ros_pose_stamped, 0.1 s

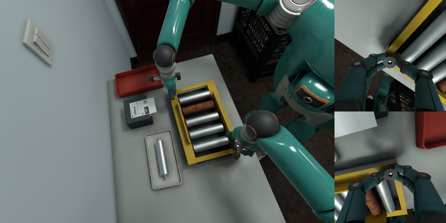R 480 -342 874, -1 0 -100, -48 -88 0, 19, tips 0 -19 145, 12 17 146, -12 17 146. L 401 0 878, 1 0 -100, 32 -95 1, 19, tips 0 19 145, 12 -16 146, -12 -17 146. Base. Camera 634 30 1547, -12 -41 -90, -84 52 -13
right_pose: {position: {x: 0.4796, y: -0.3418, z: 0.8743}, orientation: {x: -0.968, y: 0.250, z: 0.004, w: 0.002}}
right_gripper: {position: 0.0188}
right_thumb: {thumb_x: 0.0000, thumb_y: -0.0191, thumb_z: 0.1452}
right_index: {index_x: 0.0115, index_y: 0.0167, index_z: 0.1464}
right_middle: {middle_x: -0.0115, middle_y: 0.0169, middle_z: 0.1459}
left_pose: {position: {x: 0.4009, y: 0.0003, z: 0.8778}, orientation: {x: 0.987, y: 0.160, z: 0.002, w: 0.002}}
left_gripper: {position: 0.0188}
left_thumb: {thumb_x: 0.0000, thumb_y: 0.0193, thumb_z: 0.1449}
left_index: {index_x: 0.0115, index_y: -0.0163, index_z: 0.1464}
left_middle: {middle_x: -0.0115, middle_y: -0.0170, middle_z: 0.1458}
base: {forward: 0.0000, left: 0.0000, turn_left: 0.000}

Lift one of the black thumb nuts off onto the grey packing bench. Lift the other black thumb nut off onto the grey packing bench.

right_pose: {position: {x: 0.4782, y: -0.3436, z: 0.8753}, orientation: {x: -1.000, y: 0.012, z: 0.004, w: 0.000}}
right_gripper: {position: 0.0038}
right_thumb: {thumb_x: 0.0000, thumb_y: 0.0021, thumb_z: 0.1362}
right_index: {index_x: 0.0115, index_y: 0.0009, index_z: 0.1402}
right_middle: {middle_x: -0.0115, middle_y: 0.0033, middle_z: 0.1405}
left_pose: {position: {x: 0.3980, y: 0.0010, z: 0.8788}, orientation: {x: 0.921, y: 0.390, z: 0.003, w: 0.002}}
left_gripper: {position: 0.0043}
left_thumb: {thumb_x: 0.0000, thumb_y: -0.0010, thumb_z: 0.1359}
left_index: {index_x: 0.0115, index_y: -0.0010, index_z: 0.1405}
left_middle: {middle_x: -0.0115, middle_y: -0.0025, middle_z: 0.1406}
